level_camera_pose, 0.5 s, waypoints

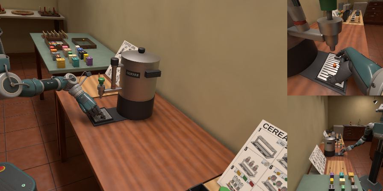R -158 620 987, 51 79 33, 54 1 -84, 54, tips 15 -1 124, 15 94 126, 7 43 72, -10 41 62, -22 40 56. Base. Camera 656, 5 45 89, 99 -12 0
R461655497551579533554501416054t500500500i500500500m500500500r500500500l500500500 B500500500

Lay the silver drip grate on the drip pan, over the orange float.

R452646492551579534554501416055m500500502r500500503l500499503
